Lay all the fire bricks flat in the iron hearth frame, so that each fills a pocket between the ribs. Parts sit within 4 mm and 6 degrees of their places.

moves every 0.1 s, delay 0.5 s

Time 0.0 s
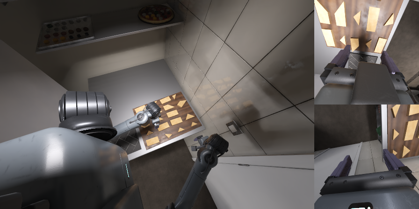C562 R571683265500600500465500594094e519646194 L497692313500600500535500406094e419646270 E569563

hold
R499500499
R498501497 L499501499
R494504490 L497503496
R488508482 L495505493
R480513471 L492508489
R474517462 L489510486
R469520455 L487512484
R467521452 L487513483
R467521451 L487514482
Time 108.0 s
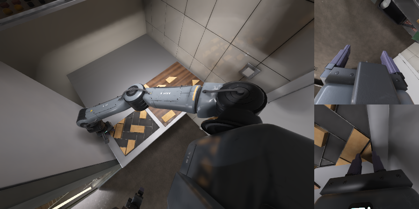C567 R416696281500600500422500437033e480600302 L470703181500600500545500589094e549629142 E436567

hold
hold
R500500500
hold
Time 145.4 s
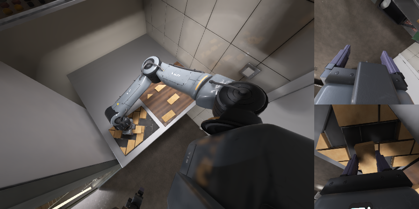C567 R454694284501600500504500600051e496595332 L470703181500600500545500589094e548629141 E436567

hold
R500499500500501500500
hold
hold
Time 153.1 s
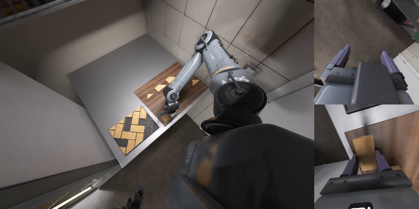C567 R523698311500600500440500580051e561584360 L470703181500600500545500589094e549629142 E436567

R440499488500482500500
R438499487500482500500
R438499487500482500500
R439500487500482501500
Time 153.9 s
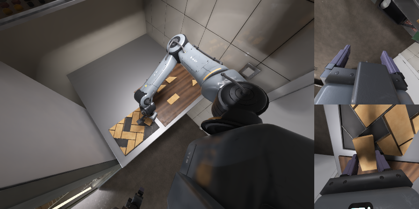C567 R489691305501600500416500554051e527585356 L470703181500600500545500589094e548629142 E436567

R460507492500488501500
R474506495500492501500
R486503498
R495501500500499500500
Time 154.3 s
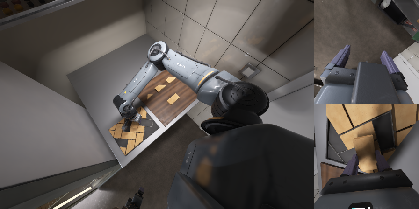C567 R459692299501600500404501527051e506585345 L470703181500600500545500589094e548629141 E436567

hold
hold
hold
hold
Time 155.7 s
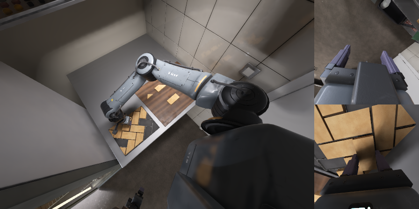C567 R443698296500600500401500511051e493588332 L470703181500600500545500589094e548629142 E436567

hold
hold
hold
R499500500500500500516
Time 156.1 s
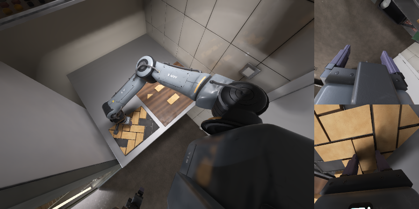C567 R443702296500600500401500511051e493590331 L470703181500600500545500589094e548629142 E436567

hold
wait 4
R501499500
R501497500
R501492501
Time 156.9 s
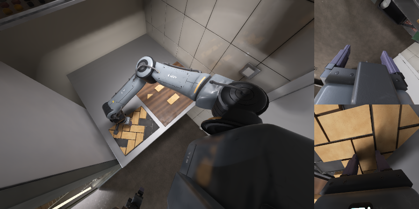C567 R442702296500600500401500511054e492590330 L470703181500600500545500589094e549629142 E436567

R502487502500502500500
R509485507499508500500
R520486514498515500500
R532490522498524501500
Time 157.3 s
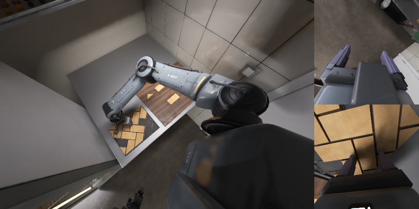C567 R443702296500600500401500511067e492590330 L470703181500600500545500589094e549629142 E436567

R542496529497532501500
R550500533496538502500
R554500536496541503500
R554500537496542503500
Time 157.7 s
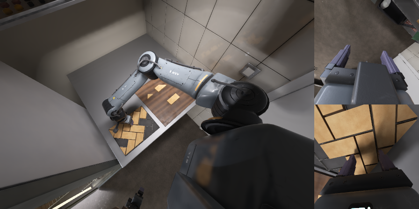C567 R446697297500600499401500517067e494588334 L473703181500600500543500590094e552630143 E436567

R554501538497542504500
R555501538498542505500
R556500537498542505500e573484509
R555500538499543505500
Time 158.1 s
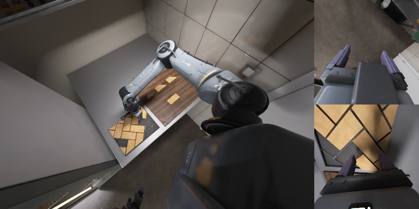C567 R465695311495600495424499565067e515587350 L470703181500600500545500589094e549629142 E436567

R553500538500542505500
R555500537501542505500
R555500537502542504500
R554501538502542504500
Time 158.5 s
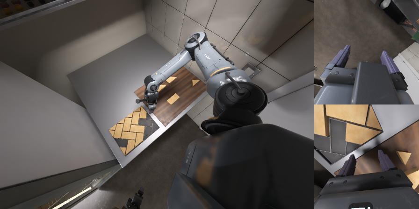C567 R489695327486599497478499598067e549585360 L470703181500600500545500589094e549629142 E436567

R553500538503542504500
R555500538504542503500
R555500537504542503500
R554500537505542502500
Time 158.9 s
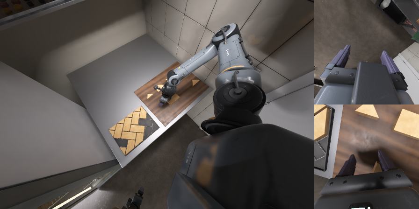C567 R514694343481598509542500591067e577576359 L470702181500600500545500589094e549629142 E436567

R554500537505542501500
R554501537505542500500e510496495
R555500538505543499500
R552500537505542499500
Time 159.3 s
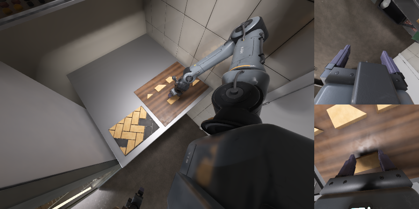C567 R535694357485596523584500554067e593568353 L470702181500600500545500589094e549629142 E436567

R551500535504540498500
R545500531504535497500
R535499524503528497500
R522500516502519498500
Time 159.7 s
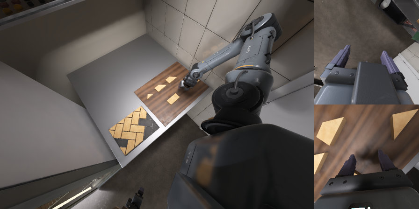C567 R562695376505593535599500485067e599564350 L470702181500600500545500589094e549629142 E436567

R512500509501510499500
R505500503500504500500
hold
hold
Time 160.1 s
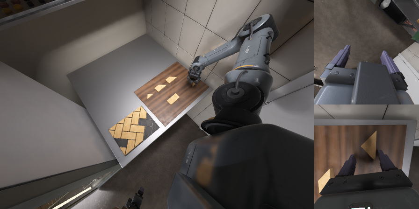C567 R584694390528591532575500434067e598565351 L470702181500600500545500589094e549629142 E436567

hold
hold
hold
R499507500
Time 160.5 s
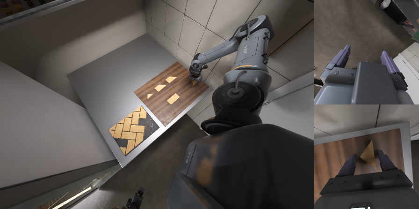C567 R589694393533590528565500424067e596566352 L470702181500600500545500589094e549629142 E436567

R498513500
R498516500
R499515500
R501509500
hold
R500500500
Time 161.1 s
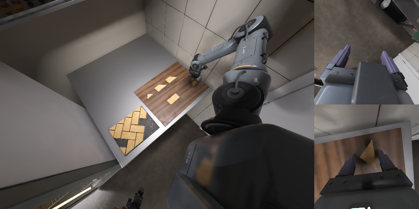C567 R588696393533590528565500424067e595567352 L470702181500600500545500589094e548629142 E436567

hold
R500500500500500500475
R500500500
hold
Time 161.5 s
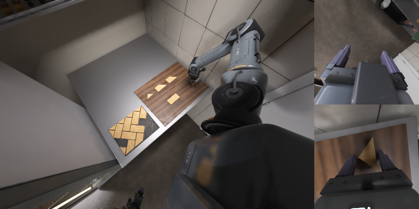C567 R588701393533590528565500424067e591570354 L470702181500600500545500589094e548629142 E436567

hold
hold
hold
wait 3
R500497500
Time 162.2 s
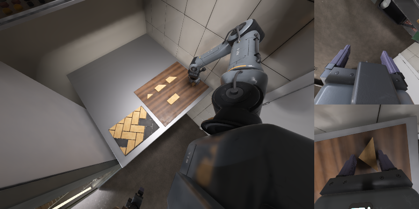C567 R588701393533590528565500424057e591570354 L470702181500600500545500589094e548629142 E436567

R500494499
R499486499500498500500
R497480497500495500500
R492480490500489499500
R485484482500481500500e521487489
R477491473500472500500e519488488
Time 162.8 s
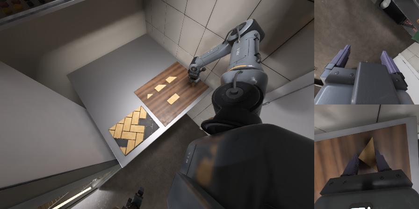C567 R588701393533590528565500424049e592570354 L470702181500600500545500589094e548629142 E436567

R472497467500465500500e514488490
R469500463500460500500e510490493
R467500461500458500500
R467500460500458501500
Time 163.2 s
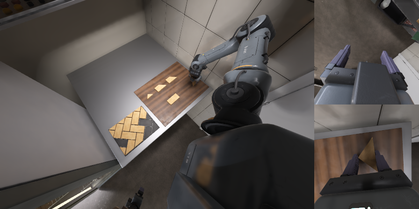C567 R586694391531590531572500430049e597565351 L470702181500600500545500589094e549629142 E436567

R466500460500457501500
R466500461500457500500
R466500461500457500500
R467500461500457501500
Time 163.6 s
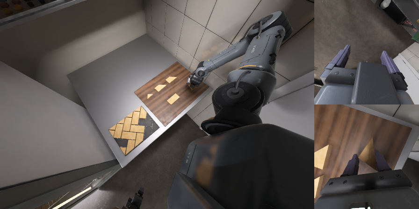C567 R574692377512590542596499474049e604561347 L470703181500600500545500589094e549629142 E436567

R467500460500457501500e495507503
R466500460500457500500e495507503
R466500460500457500500e495506504
R467500461500457500500e493508504
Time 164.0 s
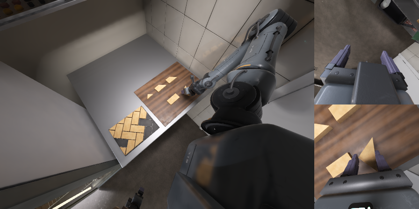C567 R559692360485590540593499537049e603559347 L470703181500600500545500589094e549629142 E436567

R466500461500457500500
R466500460499457500500
R467500461499458500500
R467500461500458500500
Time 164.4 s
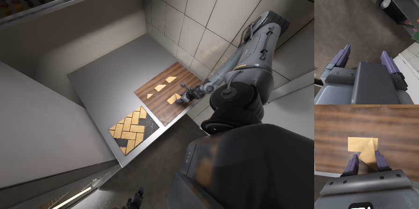C567 R544691343463590523552500586049e600561349 L470702181500600500545500589094e548629142 E436567

R466499461500457500500
R466500461500457500500
R467501462500458500500
R468504462500460500500e442530509
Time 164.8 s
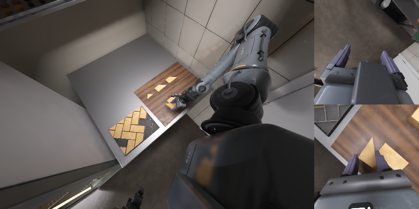C567 R529692326457590495489500599049e596566352 L470703181500600500545500589094e548629142 E436567

R470506465500462499500
R475507472500469499500
R482507479500477500500
R490505487500486500500
